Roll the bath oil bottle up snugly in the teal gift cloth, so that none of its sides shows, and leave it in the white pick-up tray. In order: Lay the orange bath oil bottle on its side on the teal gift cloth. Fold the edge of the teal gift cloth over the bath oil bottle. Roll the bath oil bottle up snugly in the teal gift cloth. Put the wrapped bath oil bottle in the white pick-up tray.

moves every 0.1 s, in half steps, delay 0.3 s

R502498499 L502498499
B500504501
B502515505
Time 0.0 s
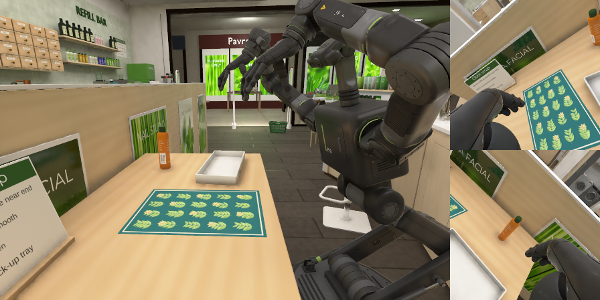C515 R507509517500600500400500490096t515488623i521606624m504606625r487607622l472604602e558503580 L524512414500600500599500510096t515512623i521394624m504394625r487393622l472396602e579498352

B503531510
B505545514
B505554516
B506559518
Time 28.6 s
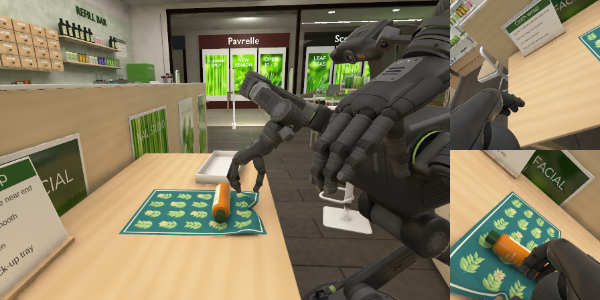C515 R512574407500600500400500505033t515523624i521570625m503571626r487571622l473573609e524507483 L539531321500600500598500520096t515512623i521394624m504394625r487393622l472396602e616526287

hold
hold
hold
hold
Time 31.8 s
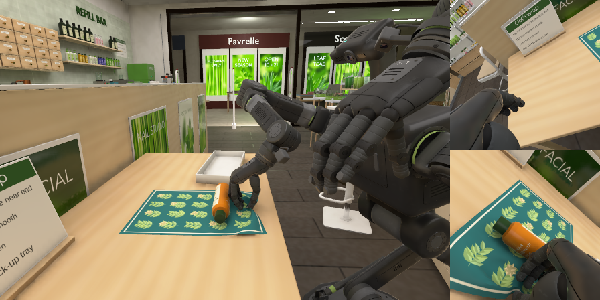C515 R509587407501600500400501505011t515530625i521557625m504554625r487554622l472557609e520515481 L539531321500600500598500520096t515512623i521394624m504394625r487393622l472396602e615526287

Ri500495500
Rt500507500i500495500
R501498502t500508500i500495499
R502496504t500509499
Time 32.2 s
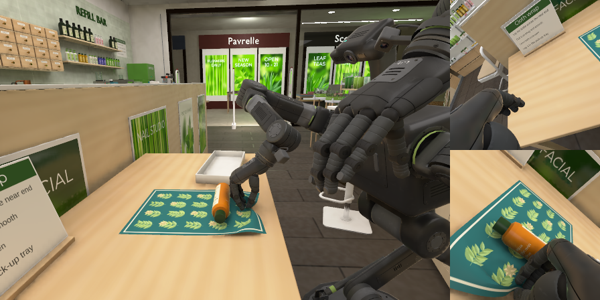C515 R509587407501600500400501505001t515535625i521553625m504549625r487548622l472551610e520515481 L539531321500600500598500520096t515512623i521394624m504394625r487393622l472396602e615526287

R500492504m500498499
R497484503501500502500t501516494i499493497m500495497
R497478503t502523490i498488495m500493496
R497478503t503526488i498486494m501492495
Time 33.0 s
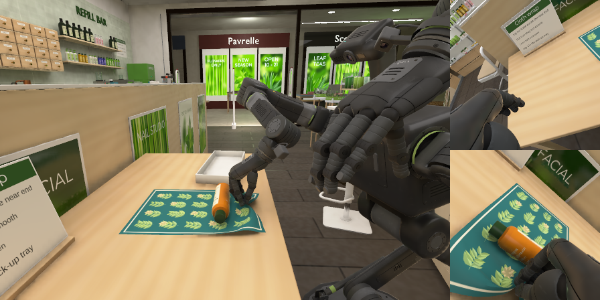C515 R508584408500600500400500505000t515542625i522550626m503549626r487547622l472549609e521513482 L539531321500600500598500520096t515512623i521394624m504394625r487393622l472396602e616526287

hold
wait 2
R494484502
R484468503
R468454503
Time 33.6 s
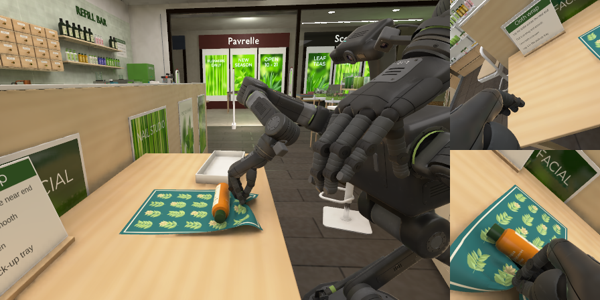C515 R508582408500600500400500505000t515546623i525548625m502549626r487547622l472549609e521512482 L539531321500600500598500520096t515512623i521394624m504394625r487393622l472396602e616526287

R458454503
R445462504
R435474506
R431490506
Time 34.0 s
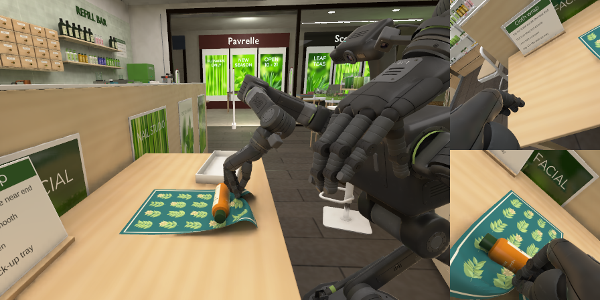C515 R503576408500600500400500505000t515546623i525548625m502549626r487547622l472549609e522511484 L539531321500600500598500520096t515512623i521394624m504394625r487393622l472396602e616526287

R431500506
R431510506
R433516505
R437524505
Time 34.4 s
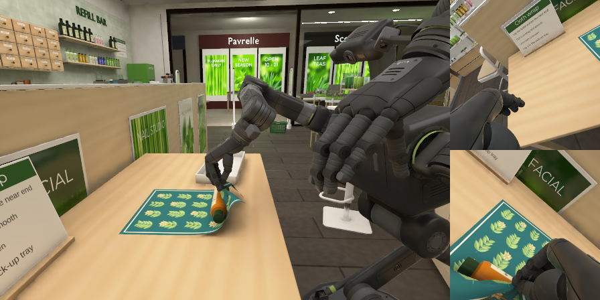C515 R490572409500600500400500505000t515546623i525548625m502549626r487547622l472549609e522511486 L539531321500600500598500520096t515512623i521394624m504394625r487393622l472396602e616526287

R441532506
R450536504
R458534503
R468526503
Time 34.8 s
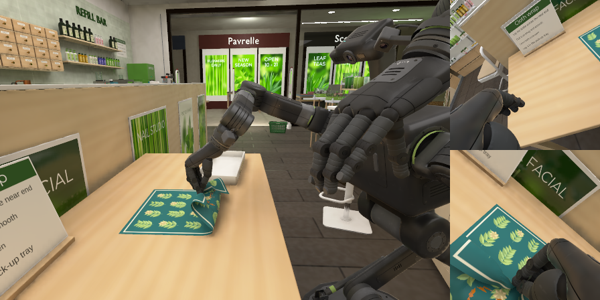C515 R477576409500600500400500505000t515546623i525548625m502549626r487547622l472549609e520515485 L539531321500600500598500520096t515512623i521394624m504394625r487393622l472396602e616526287

R480518504
R491510504
hold
hold
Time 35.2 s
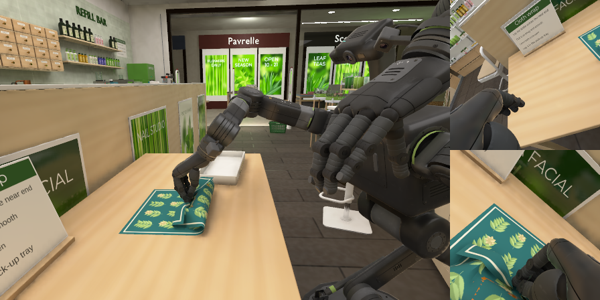C515 R468583410500600501400500505000t515546623i525548625m502549626r487547622l472549609e518521483 L539531321500600500598500520096t515512623i521394624m504394625r487393622l472396602e616526287

hold
hold
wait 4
R496498502t502516493i495491496m502493496r500501500l500501500
R492498501t501503497i496500499m501502498r500508500l499505500
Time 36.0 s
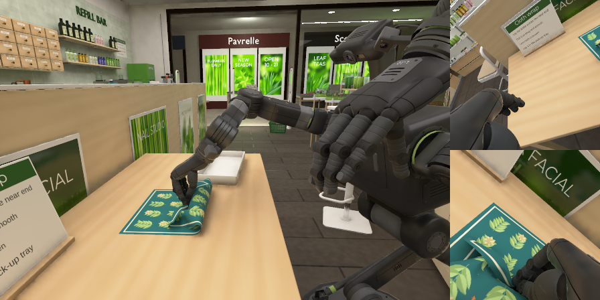C515 R467584410500600500400500505000t515546623i525548625m502549626r487547622l472549609e518522483 L539531321500600500598500520096t515512623i521394624m504394625r487393622l472396602e616526287

R488496503t500488500i498510500m500511498r500513500l499514501
R488494503t500481501i499516500m501516499r500514500l500517501
R488492503t501479502m501516500r501509499l501512500
R492486501499500503500t500488501i499509500m501509500r500509500l501506499
R494466502499500507500m501503500l501504499e507478501
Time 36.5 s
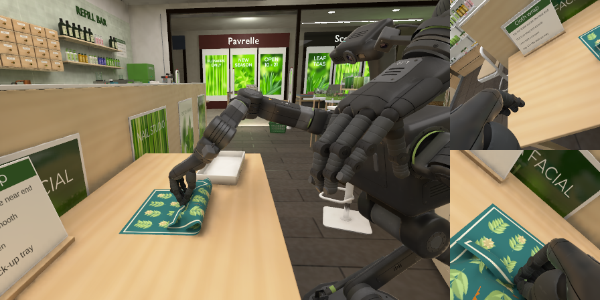C515 R466584410500600500400500505000t515546622i522553626m503552625r487553622l471554610e518522483 L539531321500600500598500520096t515512623i521394624m504394625r487393622l472396602e616526287

R501446502500500515500t500500501
R517432504500500526500t500501500r500501500
R538434501501500532500
R568458501501500537500
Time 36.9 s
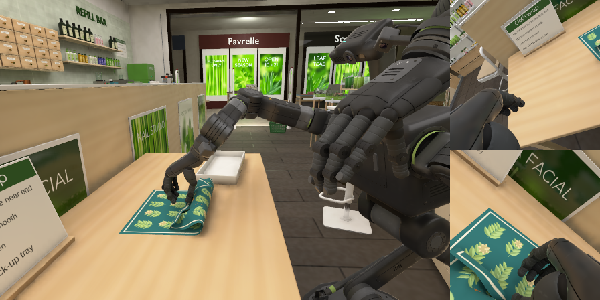C515 R464581410498600500400498505025t515526624i521566625m504567625r488566622l472567609e518521483 L539531321500600500598500520096t515512623i521394624m504394625r487393622l472396602e616526287

R591486500501500539500
R598504499502500536500
R587506500503500532500
R568508501501500523500
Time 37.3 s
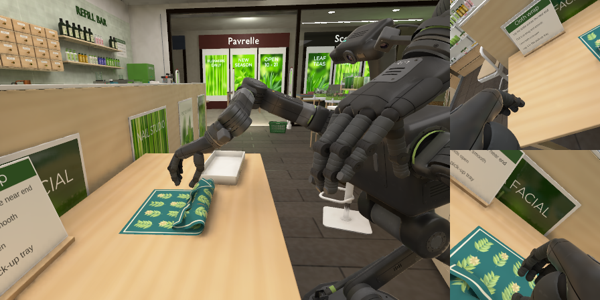C515 R469569410477597501403477505024t515528624i521566625m504567625r488567622l473569609e522512485 L539531322500600500598500520096t515512623i521394624m504394625r487393622l472396602e616526287

R548504499500500515500
R525502502501500508500
hold
hold
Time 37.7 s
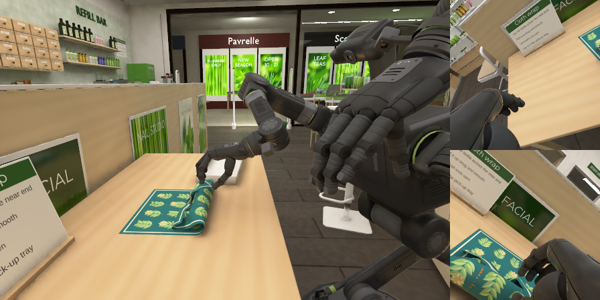C515 R486570409456590501410456505024t515527624i521566625m504567625r488567622l473569609e523509481 L539531321500600500598500520096t515512623i521394624m504394625r487393622l472396602e616526287

R501498502
hold
Rt504502500i500505501
Rt527513498i501522501m499514504r500505501
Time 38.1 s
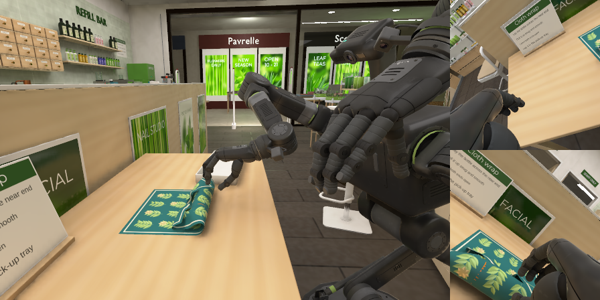C515 R489571409453588502412453504024t515527624i521566625m504567625r488567622l473569609e523509480 L539531322500600500598500520096t515512623i521394624m504394625r487393622l472396602e616526287

Rt546532486i503547494m499540504r498527502l497509500
Rt547550469i505565477m500569489r496556493l492526495
Rt523558457i504550476m501564480r495566478l489543485
Rt497549461i502528481m501545475r497546478l491539481
Rt486530476i501509492r499521485l496525484
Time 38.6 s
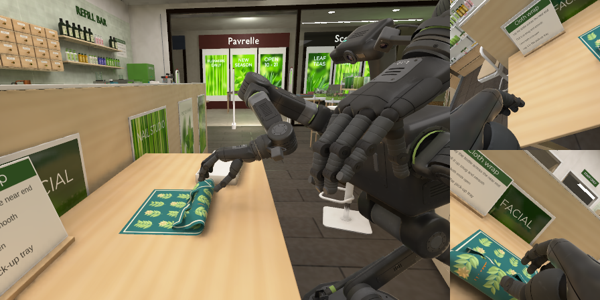C515 R489571409453588502412453504035t551546619i523599624m503593630r487583624l471574609e523509480 L539531321500600500598500520096t515512623i521394624m504394625r487393622l472396602e616526287

Rt488512491i501507493m500510491r500509492
Rt494503499r500506494l499506493
R505510502i500503496m500502498l499504495
R512530502m500500499
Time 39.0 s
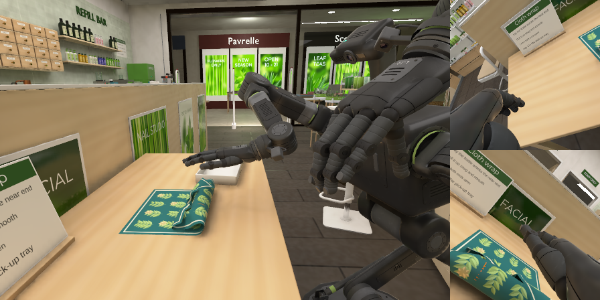C515 R489571409453588502412453504027t560602574i526639602m504650605r483640603l461618591e523509480 L539531321500600500598500520096t515512623i521394624m504394625r487393622l472396602e616526287

R520556500500502500500m500501499
R525576498m500500499
R524582501
R518574501
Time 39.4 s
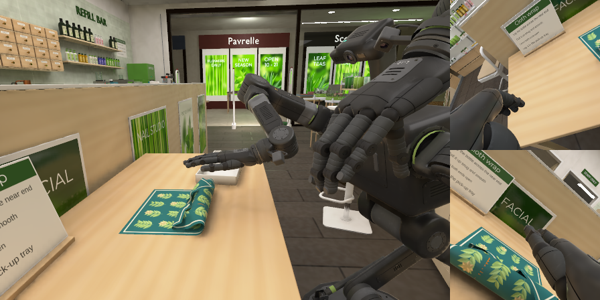C515 R490575409453588502412453504029t556604574i527643597m504653602r482645597l460622585e522510479 L539531321500600500598500520096t515512623i521394624m504394625r487393622l472396602e616526287

R512556502
R507538501
R494522502499500498500
R480510504
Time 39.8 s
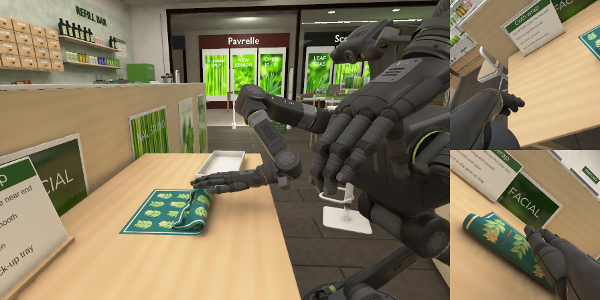C515 R494589409453588502412453505029t556604574i527643597m504653602r482645597l460623585e519519472 L539531321500600500598500520096t515512623i521394624m504394625r487393622l472396602e616526287

R459502505
R440498506500500500500
R420496506l500498502
R407492507l500498503
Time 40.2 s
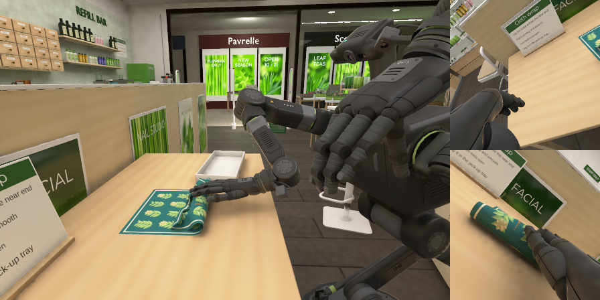C515 R493595409453588502412453505029t556604574i527643597m504653602r482645597l460624584e518523471 L539531321500600500598500520096t515512623i521394624m504394625r487393622l472396602e616526287

R402494510t499500501l500499501
R399496508
R397496509
R397498509t500499502l500501499
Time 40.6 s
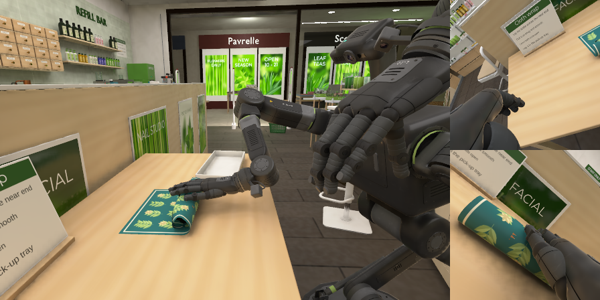C515 R478594410453588503412453505029t556604573i527643597m504653602r482645597l460623585e518523475 L539531321500600500598500520096t515512623i521394624m504394625r487393622l472396602e616526287

R397498507
R398498507
R407500505
R421500503e494534481
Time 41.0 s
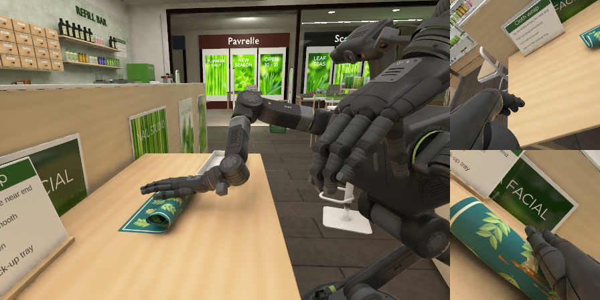C515 R457593411454589503412454505029t555604574i527643597m504653602r482645597l460622585e517525477 L539531322500600500598500520096t515512623i521394624m504394625r487393622l472396602e616526287

R438500503e494538485
R456498504t500500499e495532489
R473500503
R485500500
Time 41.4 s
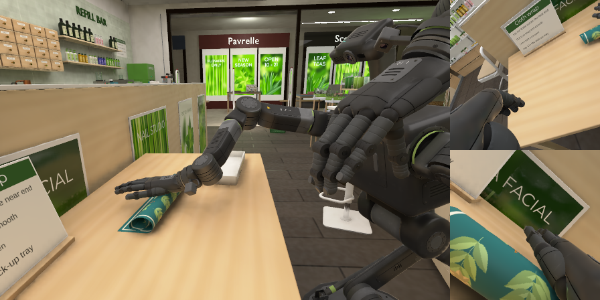C515 R438594412454589503411454505030t555604575i527643597m504653602r482645597l460623585e516530475 L539531321500600500598500520096t515512623i521394624m504394625r487393622l472396602e616526287

Rt501500499
R500496500
R501488502
R501478502
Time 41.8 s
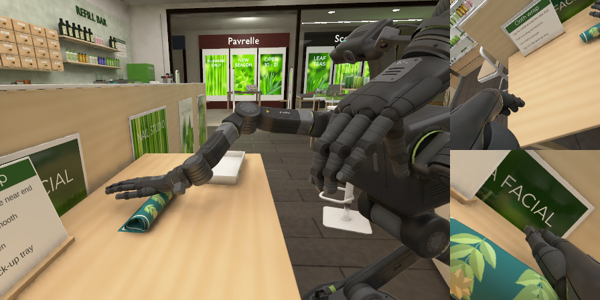C515 R430594413454589502411454505030t555604574i527643597m504653602r482645597l460623585e516534473 L539531322500600500598500520096t515512623i521394624m504394625r487393622l472396602e616526287

R510470502
R527470502
R556478500
R588490497
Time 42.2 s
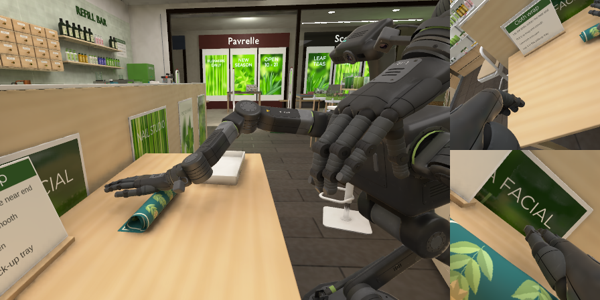C515 R430591412454589502412453505029t556604574i527643597m504653602r482645597l460623585e516533473 L539531321500600500598500520096t515512623i521394624m504394625r487393622l472396602e616526287

R608496497
R616500496
R601506496
R577520497
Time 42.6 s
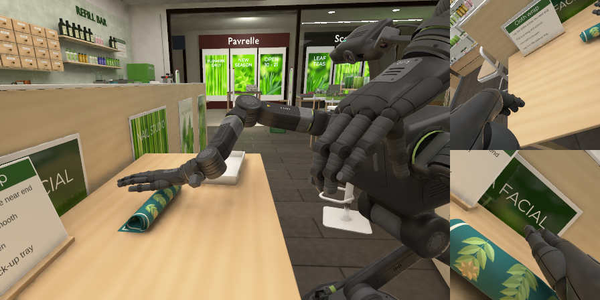C515 R443588412453588502412453505029t556604574i527643597m504653602r482645597l460623585e516528477 L539531321500600500598500520096t515512623i521394624m504394625r487393622l472396602e616526287

R546528500
R522532501
R498524501
R479512502
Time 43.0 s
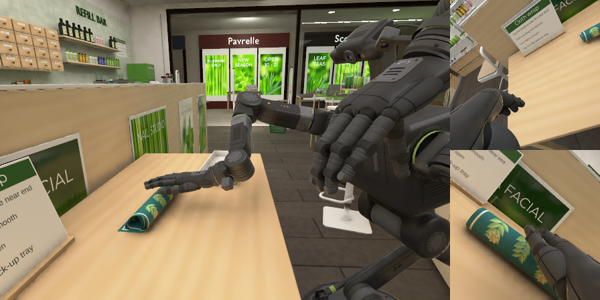C515 R460590411453588502412453505029t556604574i527643597m504653602r482645597l460623585e517526480 L539531321500600500598500520096t515512623i521394624m504394625r487393622l472396602e616526287

R459502505l500499501
R437500505
R416496508l500498502
R401492508
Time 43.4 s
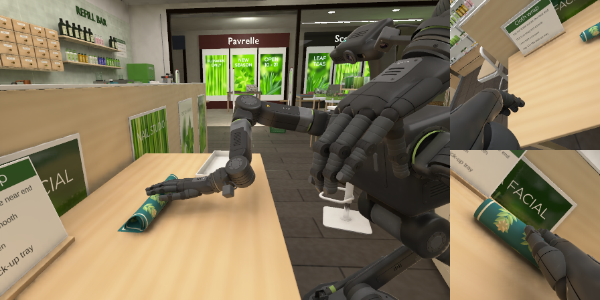C515 R459594411453588503412453505029t556604574i527643597m504653602r482645597l460624583e516528479 L539531321500600500598500520096t515512623i521394624m504394625r487393622l472396602e616526287

R395494508t500499502l500500501
R392496507t501499502l500501500
R400496506
R415498506
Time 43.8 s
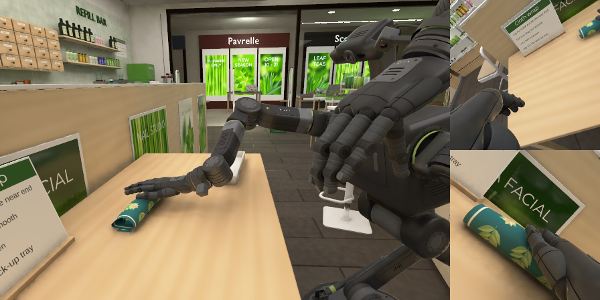C515 R442594412454589503412454505029t555604573i527643597m504653602r482645597l460622585e516531478 L539531322500600500598500520096t515512623i521394624m504394625r487393622l472396602e616526287

R434498504t502499501l500501498
R456500504
R472500501
R484500503t501499500l500501499
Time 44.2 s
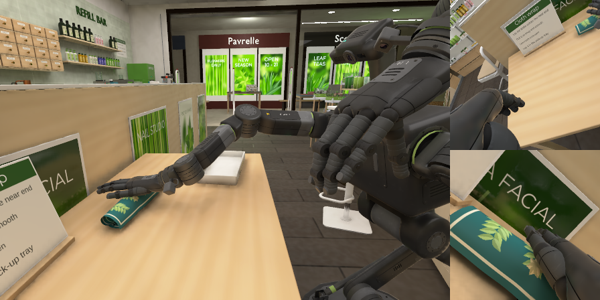C515 R423593413454589502411454505029t555604575i527643597m504653602r482645597l460623585e515537470 L539531321500600500598500520096t515512623i521394624m504394625r487393622l472396602e616526287

R494500501t502499500
R500498500t501500500
R504490498l499501498
R503480501t499501499
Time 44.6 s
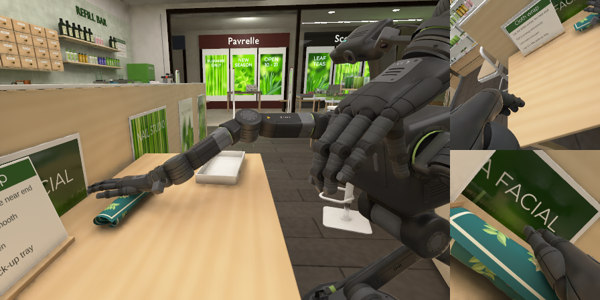C515 R417593414454589502412454505030t556603575i527643597m504653602r482645597l461623586e516540466 L539531321500600500598500520096t515512623i521394624m504394625r487393622l472396602e616526287

R503462503501500497500
R506442504499500494500t499501500l500501499
R511430506498500486500
R515428509498502475500
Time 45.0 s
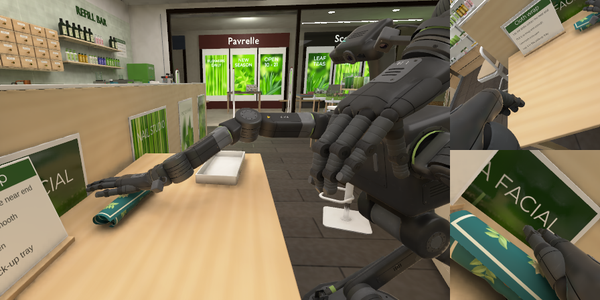C515 R417591413454589502412454505030t557603575i527643597m504653602r482645597l460622586e516540466 L539531321500600500598500520096t515512623i521394624m504394625r487393622l472396602e616526287

R517434508499500468500t497501500l500502498
R516442506500500470500t495502500
R516450506498500475500t496502500
R513462505498500479500t503499500
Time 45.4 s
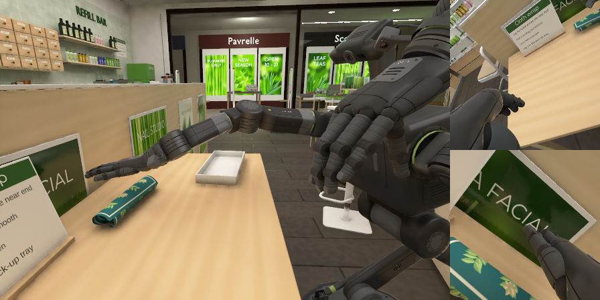C515 R419580414462593502408462506030t557603574i527643597m504653602r482645597l460623585e516532467 L539531322500600500598500520096t515512623i521394624m504394625r487393622l472396602e616526287

R509474507499500487500t501500500
R506488504t501500500
Rt501500500
R503498501500500500500
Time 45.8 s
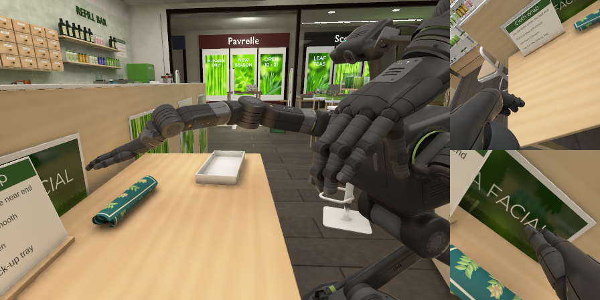C515 R422570415482598501402482506029t555604574i527643597m504653601r482645597l460624585e517528464 L539531321500600500598500520096t515512623i521394624m504394625r487393622l472396602e616526287

hold
hold
Rt499500500
hold
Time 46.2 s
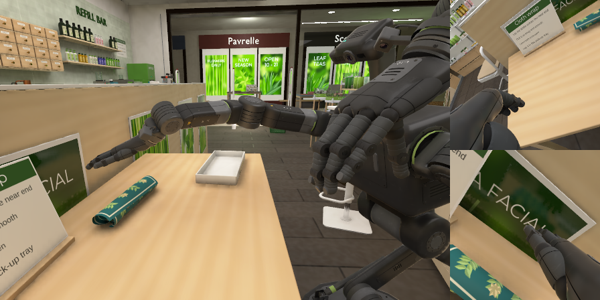C515 R422569415483598501402483506029t556604574i527643597m504653601r482645597l460624585e518528463 L539531321500600500598500520096t515512623i521394624m504394625r487393622l472396602e616526287

R504498505
hold
hold
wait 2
Rt511492505i499495506m500498503r500499501
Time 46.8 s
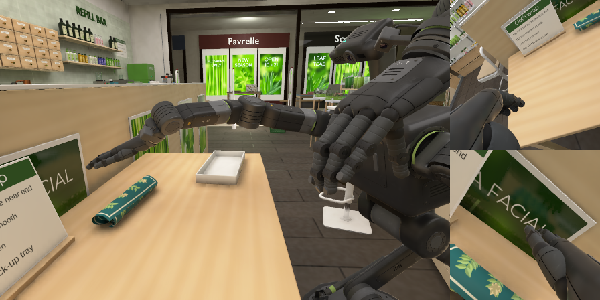C515 R423569415483598501402483506029t555604574i527643597m504653601r482645597l460624585e518528464 L539531321500600500598500520096t515512623i521394624m504394625r487393622l472396602e616526287

Rt523467521i497488513m500487512r501494506l500499500
Rt514437539i496473522m500471520r503484514l503494507
Rt480414545i496472520m500465519r504476518l507489511
Rt442413531m500468512r504471517l509489511
Rt446443513i498486507m500480505l508488509
Rt466469499r501486505l505493505
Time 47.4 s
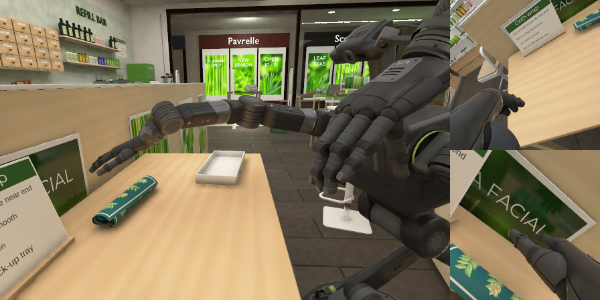C515 R423569415483598501402483506045t576576593i524631610m504640614r484639604l461621588e518528464 L539531321500600500598500520096t515512623i521394624m504394625r487393622l472396602e616526287

Rt487489497r500494502
R503500503t495502500i500496502m500496500r500494501l501496503
R509508507500506500500t497510501i500492502m500491500r500491501l501493504
R515520509500512500500t499515501i500487501m500488500r500487500l501491505
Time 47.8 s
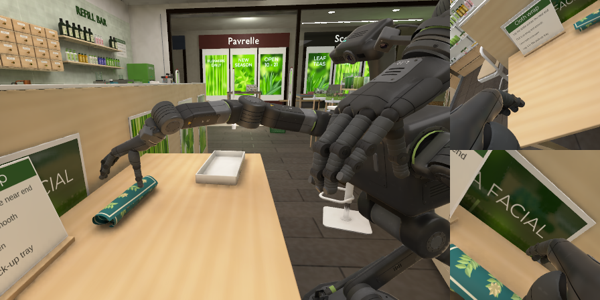C515 R423569415483598501402483506096t520492625i521607624m504608625r487610620l471606601e518528464 L539531321500600500598500520096t515512623i521394624m504394625r487393622l472396602e616526287

R517534510500516500500t499512500i500490500m500489500r500488500l501492504
R515548509500514500500t500503500m500489500r500490500l501492503
R509552507t500502500m499495500l500496502
R506548504m499500500l500497501
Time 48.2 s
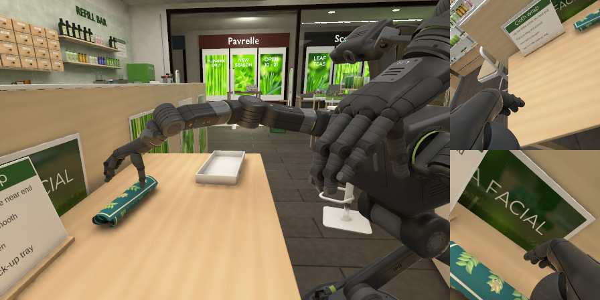C515 R424571416483598502402483510084t515499625i521597627m504599626r487599622l472599605e517527465 L539531321500600500598500520096t515512623i521394624m504394625r487393622l472396602e616526287

R503536503t500507500i500498500m500501500
R503526503t500500499m500498500
R501510502t500502500i500498500m500498500l500499500
R503504501t500511499i500493500m500495499
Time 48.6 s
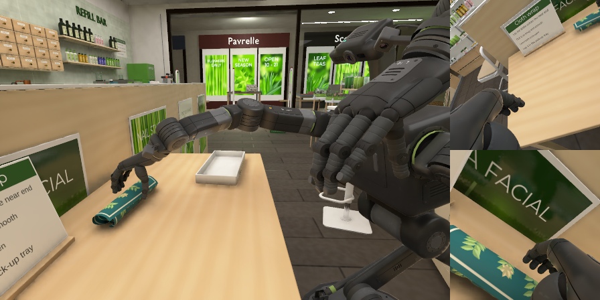C515 R426581417483598503403483516072t515504625i521592625m504590626r488589622l472592608e517531466 L539531321500600500598500520096t515512623i521394624m504394625r487393622l472396602e616526287

Rt500499500i500498500m500499500l500498501
hold
hold
Rt500504500i500497500m500497500r500498500l500497500
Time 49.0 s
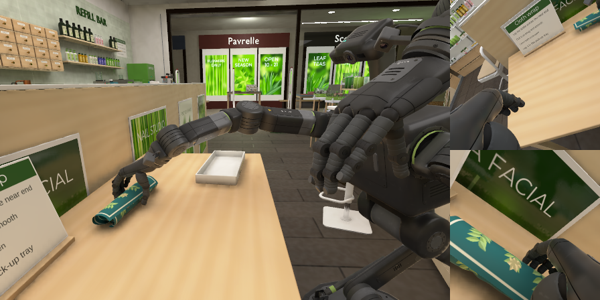C515 R426585417483598503403483516065t515509624i521589625m504589625r488589622l473590608e516533466 L539531321500600500598500520096t515512623i521394624m504394625r487393622l472396602e616526287

Rt500511500i500491500m500491500r500492500l500492500
Rt500512500i500488500m500488500r500488500l500490500
Rt500511500i500488500m500488500r500488500l500489500
Rt500510500i500488500m500488500r500488500l500489500
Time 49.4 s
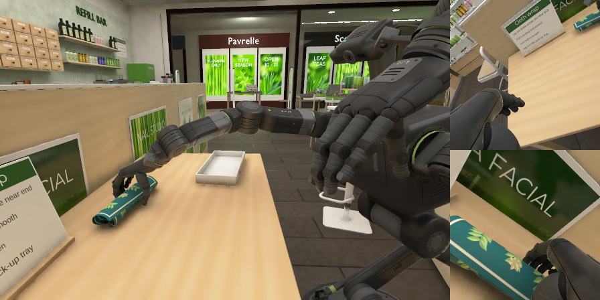C515 R426585417483598503403483516067t515506624i521588625m504588626r488589622l473589609e516533466 L539531321500600500598500520096t515512623i521394624m504394625r487393622l472396602e616526287

Rt500499500i500499500m500499500r500493500l500495500
Rt501512498i500493499m500497499r500494500l500496500
Rt501525494i500488497m500494498r500494500l500497500
Rt502532491i500484496m500491497
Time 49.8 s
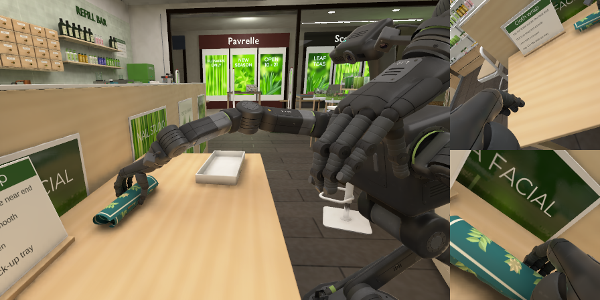C515 R426585417483598503403483516043t515517625i521575626m504575626r487576622l473575610e516533466 L539531321500600500598500520096t515512623i521394624m504394625r487393622l472396602e616526287

Rr501494498
Rr501493498
Ri499483496
Rt500531491r500495499
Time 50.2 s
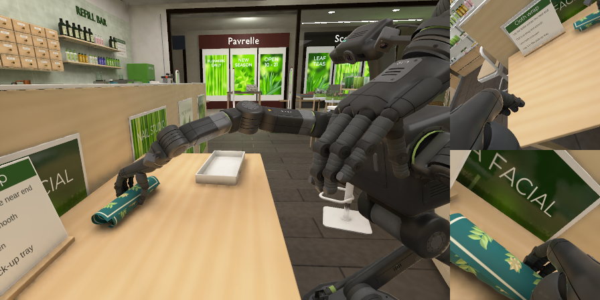C515 R426585417483598503403483516041t516517625i521574626m504573625r487573623l472571610e516533466 L539531321500600500598500520096t515512623i521394624m504394625r487393622l472396602e616526287

Rm501491498l500499500
Rt500531491
Rl500498500
R501494502i500482496
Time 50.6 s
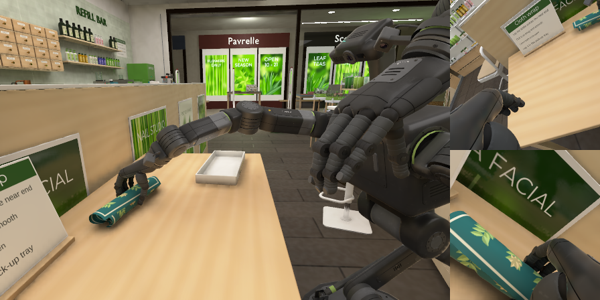C515 R426585417483599503403483516040t518518624i520574625m503573625r487572622l472570610e516533466 L539531321500600500598500520096t515512623i521394624m504394625r487393622l472396602e616526287

Rt500531491
hold
hold
R503496503
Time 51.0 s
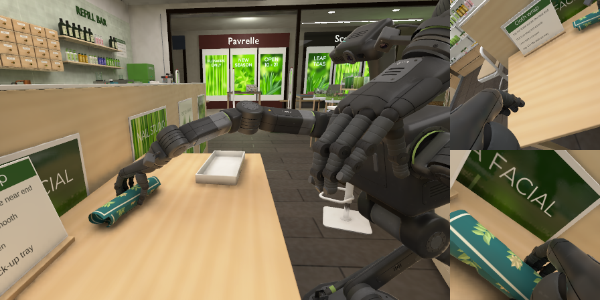C515 R426585417483598503403483516040t518519624i520574625m504573625r487572622l472570610e516533466 L539531321500600500598500520096t515512623i521394624m504394625r487393622l472396602e616526287

R503494503
R502488504
R502482504
R503472501
R503466501
R503462501t500531491
